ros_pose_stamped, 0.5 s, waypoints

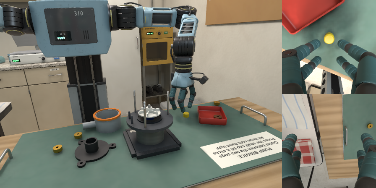R 470 -233 243, 0 0 -100, 0 100 0, 112, tips 19 -66 131, 19 66 131, -19 66 131, -19 -66 131. L 361 400 46, 0 0 -100, 60 -80 0, 30, tips 19 23 131, 19 -23 131, -19 -23 131, -19 23 131. Base. Camera 966 146 322, -93 15 -33, 17 98 -4
right_pose: {position: {x: 0.4702, y: -0.2335, z: 0.2430}, orientation: {x: 0.000, y: -1.000, z: 0.001, w: 0.001}}
right_gripper: {position: 0.1117}
right_thumb: {thumb_x: 0.0186, thumb_y: -0.0659, thumb_z: 0.1312}
right_index: {index_x: 0.0186, index_y: 0.0657, index_z: 0.1312}
right_middle: {middle_x: -0.0186, middle_y: 0.0657, middle_z: 0.1312}
right_ring: {ring_x: -0.0186, ring_y: -0.0657, ring_z: 0.1312}
left_pose: {position: {x: 0.3606, y: 0.3998, z: 0.0461}, orientation: {x: 0.949, y: 0.315, z: 0.002, w: 0.001}}
left_gripper: {position: 0.0300}
left_thumb: {thumb_x: 0.0187, thumb_y: 0.0230, thumb_z: 0.1312}
left_index: {index_x: 0.0186, index_y: -0.0232, index_z: 0.1311}
left_middle: {middle_x: -0.0186, middle_y: -0.0232, middle_z: 0.1309}
left_ring: {ring_x: -0.0186, ring_y: 0.0233, ring_z: 0.1310}
base: {forward: 0.0000, left: 0.0000, turn_left: 0.000}

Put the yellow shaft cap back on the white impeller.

right_pose: {position: {x: 0.4705, y: -0.2333, z: 0.2429}, orientation: {x: 0.000, y: -1.000, z: 0.001, w: 0.001}}
left_pose: {position: {x: 0.3610, y: 0.4000, z: 0.0230}, orientation: {x: 0.949, y: 0.315, z: 0.002, w: 0.000}}
left_gripper: {position: 0.0208}
left_thumb: {thumb_x: 0.0187, thumb_y: 0.0180, thumb_z: 0.1312}
left_index: {index_x: 0.0186, index_y: -0.0182, index_z: 0.1312}
left_middle: {middle_x: -0.0186, middle_y: -0.0182, middle_z: 0.1309}
left_ring: {ring_x: -0.0186, ring_y: 0.0183, ring_z: 0.1310}
base: {forward: -0.0002, left: 0.0000, turn_left: 0.000}
